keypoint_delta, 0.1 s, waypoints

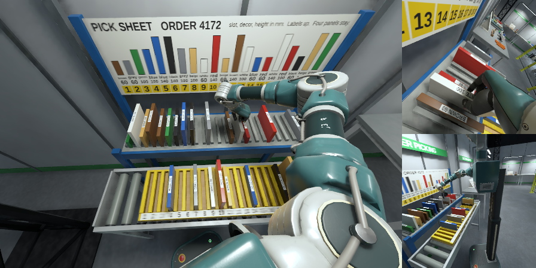R 200 573 546, -1 99 10, 100 1 4, 3, tips 15 33 124, 16 59 125, 7 43 71, -10 40 63, -21 39 56. Base. Head -26 52. Camera 1576, 0 79 61, 100 0 0

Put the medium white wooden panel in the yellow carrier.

R505470418505500501496500501t505537481i508462478m500500496r500500496l500500497 B500500500 E501499
